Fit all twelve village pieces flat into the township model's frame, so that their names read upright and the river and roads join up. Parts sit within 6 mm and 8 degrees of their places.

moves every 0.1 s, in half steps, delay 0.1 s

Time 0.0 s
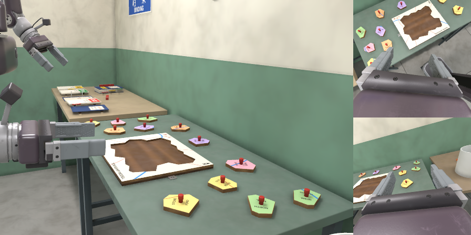C514 R466539384590506543543502410094e422475329 L387521541568573498481514403094e348412528

hold
B504502499
B513506496
B525512493
R505500508 B537517490
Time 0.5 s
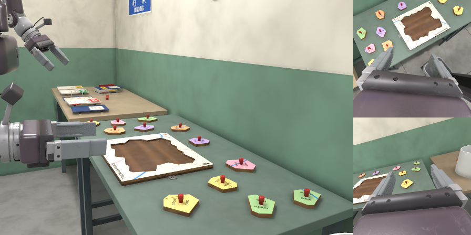C514 R467539385591506542542502409094e423475331 L389520542568573498481515403094e350412530

B548522487
B554525485
B558526484
L498498500 B557526484
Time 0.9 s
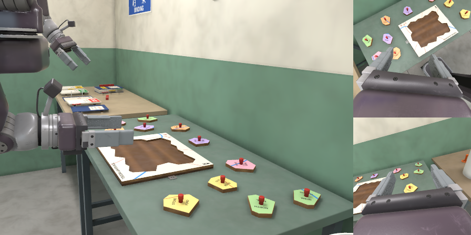C514 R478540401592506539538502408094e431475346 L407521562568574495477514404094e364412548

B554524484
B547522486
B539518489
B527513493
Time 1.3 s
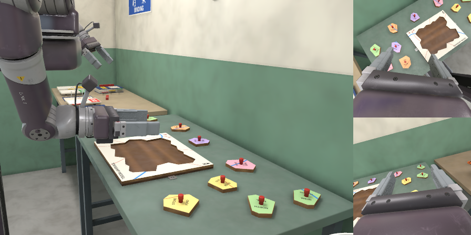C514 R490540416594506534534502406094e439475364 L425521580567574492473514405094e383412568

B514506496
hold
hold
hold
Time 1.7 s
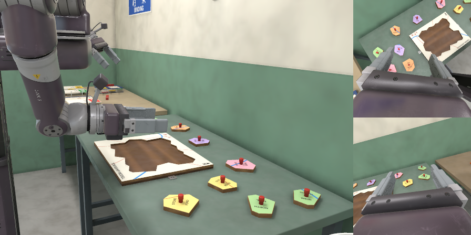C514 R492539420594506533533502406094e442475370 L430521584567573491472514405094e389411575

hold
hold
hold
hold
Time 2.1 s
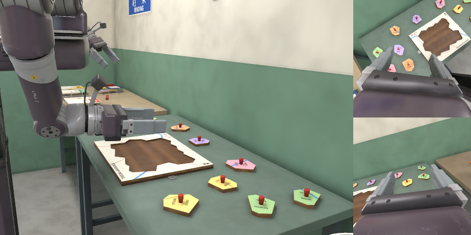C514 R492539419594506533533502406094e443475369 L429521584567574491472514405094e389412575

hold
hold
R500504500 L500504500
R500516502e500518500 L500518502e500518500
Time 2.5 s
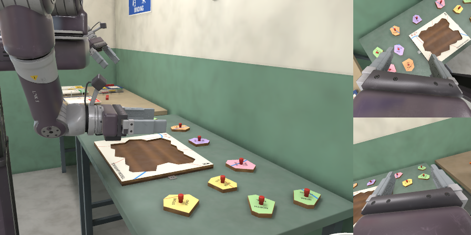C514 R492540419594506533533502406094e443475369 L429521583567573491472514405094e389412575

R500534502e500534500 L500534502e500534500
R500548502e500548500 L500548500e500546502
R500552500e500552500 L500552500e502550506
R500550500e500550500 L500550500e502550504
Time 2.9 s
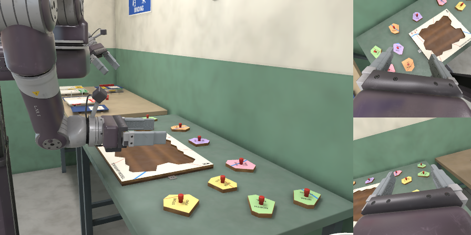C514 R492548420594506533533502406094e443482370 L429529584567573491472514405094e389418575

R500544500e500544500 L500546500e500546500
R500542500e500542500 L500544500e500544498
R500538500e500538500 L500538500e500540494
R500522500e500524498 L500522502e499524490
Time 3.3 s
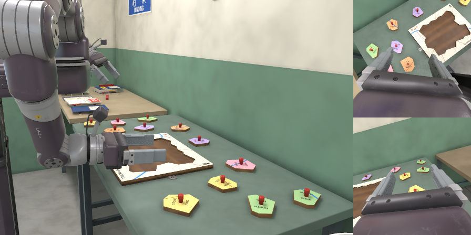C514 R492558419594506533533502406094e443492370 L429539584567573491472514405094e389429576

hold
L500500500
hold
hold
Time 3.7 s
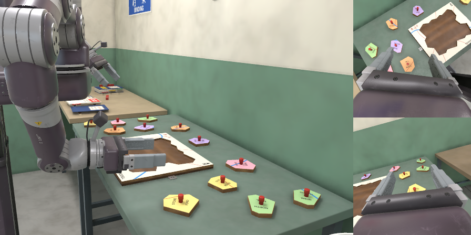C514 R492559419594506533533502406094e443495369 L429541584567573491472514405094e389431574

hold
R508504503495500508460
R516506505489498515460
R529510510482498523466
R543512514478498528500
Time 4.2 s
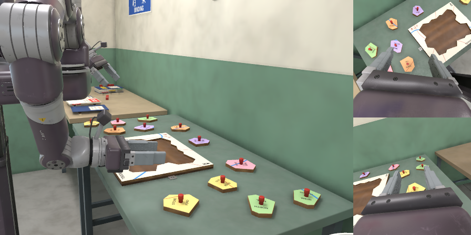C514 R494560420593512534534500406054e446492370 L429541583567573491472514405094e389432575

R555514515475500530500
R563514515476502528500
R565512515476504526500
R565510513476506522500
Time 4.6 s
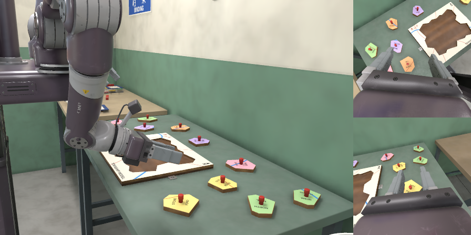C514 R505563423588536530535492407043e470481381 L429541583567573491472514405094e389432575

R565510513476508520500
R565510513476510518500
R567508512479512514500
R567506512481514512500
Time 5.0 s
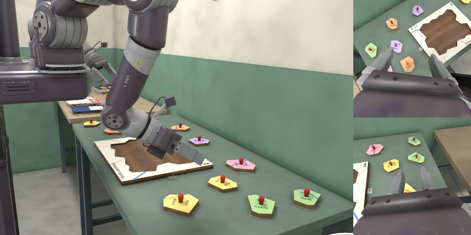C514 R519565426583553518532481407043e490470403 L429541584567574491472514405094e389432575

R567506512483514511500
R567504512485514509500
R565504511487516507500
R567504514490516505500
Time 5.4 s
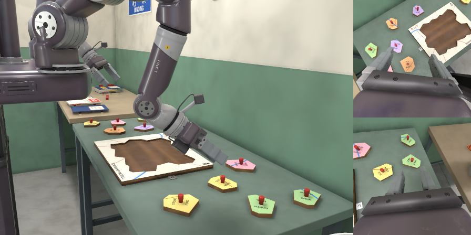C514 R534567429579561504526472407043e499464424 L430541584567574491472514405094e389432575

R567504514492516503500
R567504514494518500500
R569504514496518498500
R567504514498516498500
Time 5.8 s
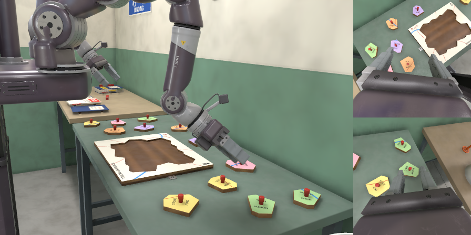C514 R548568432578562490515467407043e502464438 L430541584567574491472514405094e389432575

R567502514502516498500
R567502516506516497500
R567504516508516495500
R567504516511516493500
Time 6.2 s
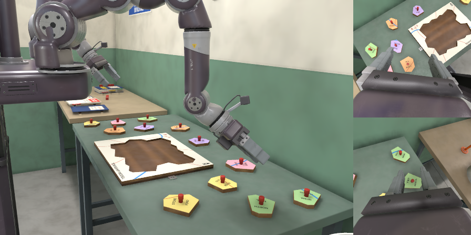C514 R563569436577561482503468405043e504466445 L430541584567574491472514405094e389432575

R569506516515514493500
R567510518519514494500
R567528518521512494500
R563544517523510494500
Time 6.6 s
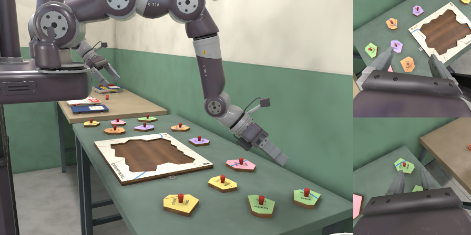C514 R578571439578560480491478403043e506473449 L430541584567574491472514405094e389432575

R549556512525510494500
R535558509524508496500
R520550504518504497500
R508534501510502497500
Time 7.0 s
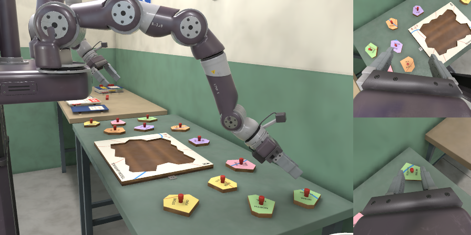C514 R588580443578560483484493402043e508488449 L430541584567574491472514405094e389432575

R500518498504500498500
hold
hold
hold
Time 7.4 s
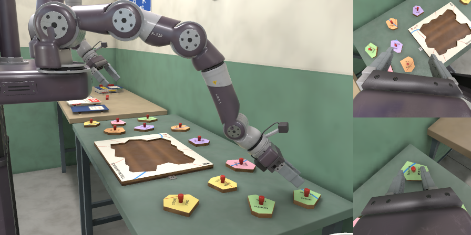C514 R591586443579560486483500401043e508494448 L429541584567574491472514405094e389432575

hold
hold
R496496498
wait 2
R498500498
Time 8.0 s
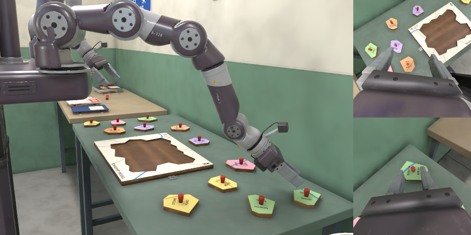C514 R590586443579560486483500401043e508493448 L430541584567574491472514405094e389432575

hold
R500500498
R514508495
R531518492
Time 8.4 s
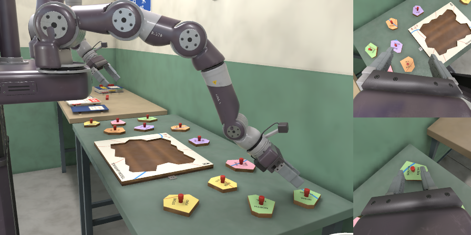C514 R590586443579560486483500401043e508493448 L430541584567574491472514405094e389432575

R537528491
R535532493500500498488
R522524496
R510512497
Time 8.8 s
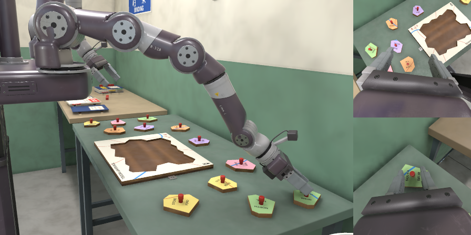C514 R598592441579560486483500401039e507505447 L430541584567574491472514405094e389432575

R502502498
hold
hold
R498498500500500500469
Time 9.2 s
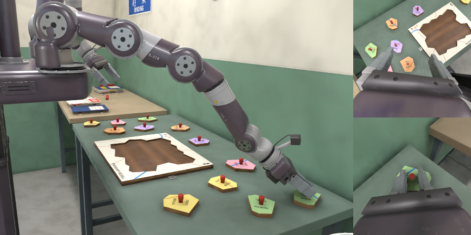C514 R599594441579560486483500401031e506509446 L429541584567574491472514405094e389432575

hold
hold
R498498500
hold
hold
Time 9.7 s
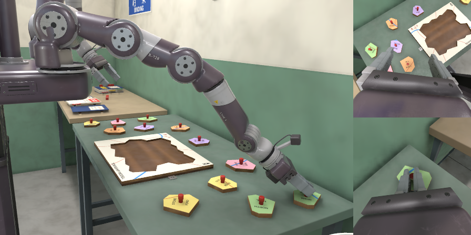C514 R599594441579560486483500401014e506509446 L430541584567574491472514405094e389432575

R498482500
R496462500
R488442501500502500500 L498498500
R473436506500508502500
R451446514502512502500
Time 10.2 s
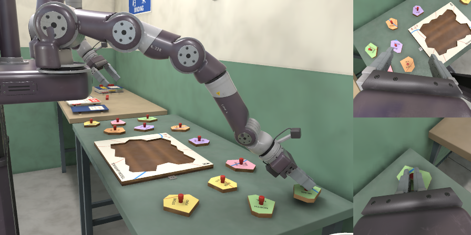C514 R598588441579560486483500402014e507501447 L430541584567574491472514405094e389432575

R426466520502516504500
R406482526500518506500
R393492529499518508500
R389496531501518508500
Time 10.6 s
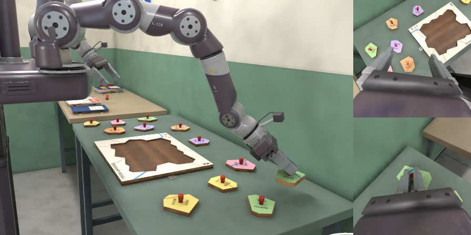C514 R584580446576562479473500404014e507484453 L430541584567574491472514405094e389432575

R389496533503518510500
R387494533505518512500
R385494533505518514500
R387494533505518516500e452464546 Le500500502
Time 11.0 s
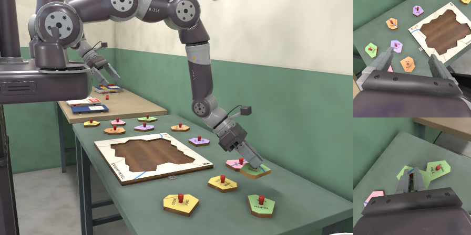C514 R561579453568567472461501408014e502474464 L430541584567574491472514405094e389432575

R387494535507518517500e438470541 Le500500504
R387494535507518515500e433472537 Le500500504
R387494535507518513500e433476537 Le502500504
R387496535507518511500e431480536 Le502500504
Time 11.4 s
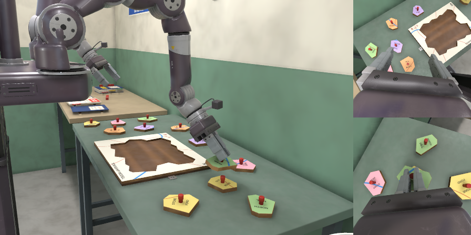C514 R538578461557575467450500413014e490467473 L429541584567574491472514405094e389431575

R389498533505516508500
R389500533502516504500
R389502533498518500500
R391504531494518496500
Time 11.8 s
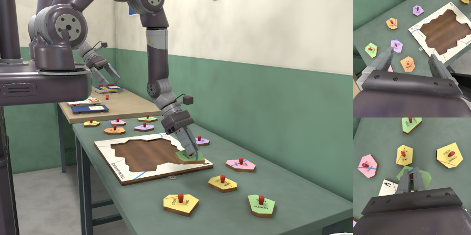C514 R515577468550579464441501420014e475464481 L429541584567574491472514405094e389431576

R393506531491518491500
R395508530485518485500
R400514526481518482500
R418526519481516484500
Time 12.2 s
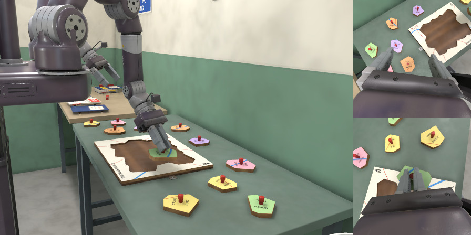C514 R492578475550572452431501428014e456469491 L429541584567574491472514405094e389431576

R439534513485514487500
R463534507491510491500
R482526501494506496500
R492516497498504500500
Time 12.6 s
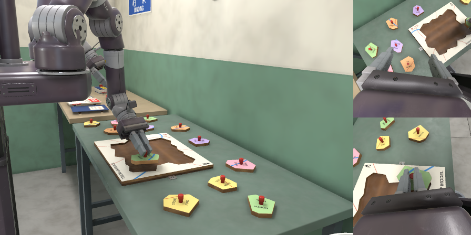C514 R479584479552560440424500434011e444483498 L429541584567574491472514405094e389431575

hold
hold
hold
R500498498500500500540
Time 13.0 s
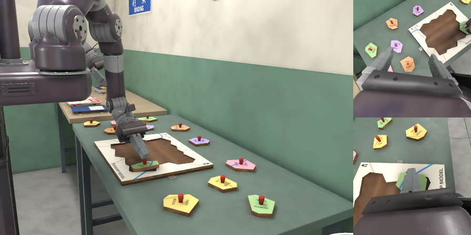C514 R478586479551560438423500436000e444485499 L429541584567573491472514405094e389431575

R500498498500500500540
R500500498500500500527
hold
hold
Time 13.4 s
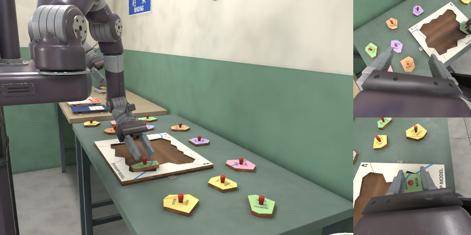C514 R478586479551560438423500436042e444485499 L429541584567573491472514405094e389431575

R502502502498494498500e490510497
R505506510494486496500e484520495 Le500502498
R503512514492480495500
R501516514492480495488
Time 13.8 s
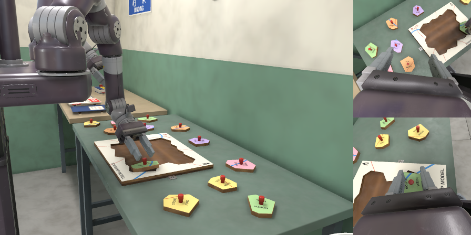C514 R479587480555558440426499432042e442487498 L429541584567574491472514405094e389431575

R497518510496486496500
R498516506498492498500
R498510502
R498502500500498500500
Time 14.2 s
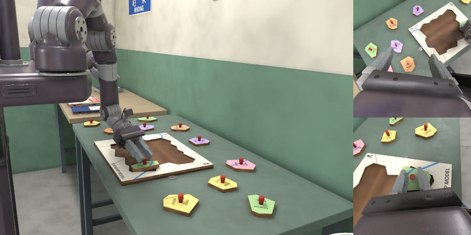C514 R478590483562554443434499425030e439493499 L429541584567573491472514405094e389431575

hold
R500498496500500500470
R500500496
hold
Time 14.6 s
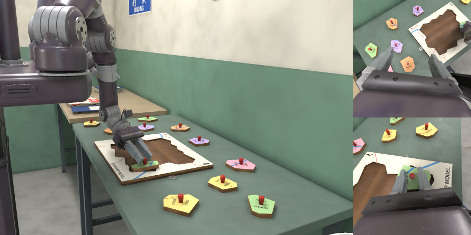C514 R478591483563553444434498425030e438494500 L429541584567573491472514405094e389431575

hold
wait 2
R498492498502502500500
R498484496506506502500
R497480492509516507500
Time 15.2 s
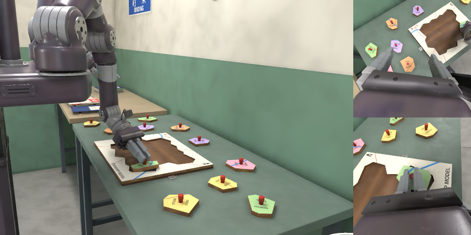C514 R478591483563554444434498425014e439493499 L429541584567573491472514405094e389431575

R497482488513526509500
R495488488517530511500
R495494488517530511500
R497496492509518507500
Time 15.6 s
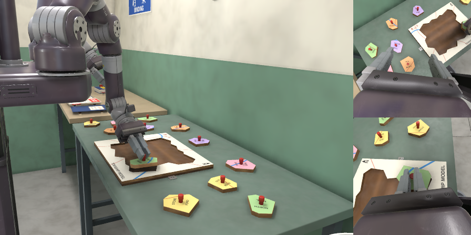C514 R478587481550563440423501436014e443485498 L429541584567573491472514405094e389431575

R498498496504506502500
hold
hold
R500506498
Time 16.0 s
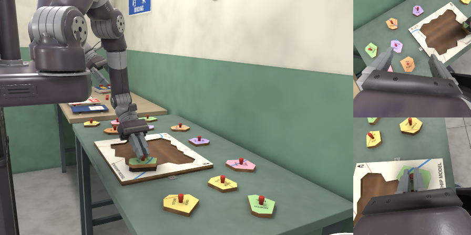C514 R477587480543567440418501443014e446482497 L429541584567573491472514405094e389431575

R500512498
R500516498
R498516498
R498518498
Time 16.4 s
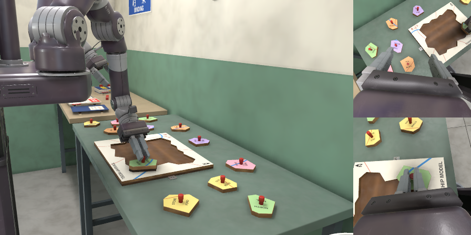C514 R477589480543567439418501443014e446485497 L429541584567573491472514405094e389431575

R498516496
R500510496
hold
hold
